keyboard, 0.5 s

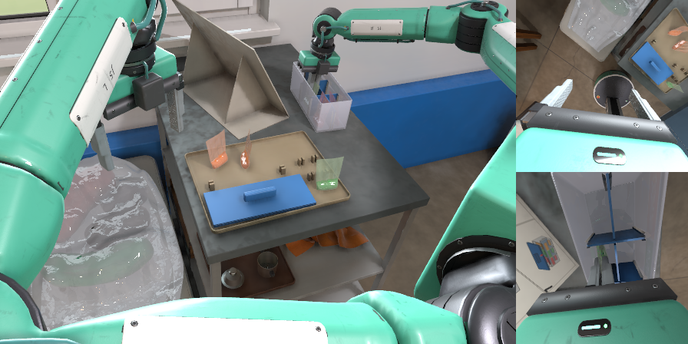R 195 662 1088, -9 100 -2, 96 9 26, 2. L -145 370 456, 0 100 0, 66 0 75, 110. Base. Camera 1530, 3 68 73, 100 -5 0

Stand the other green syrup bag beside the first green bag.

R> f9 s1 z7
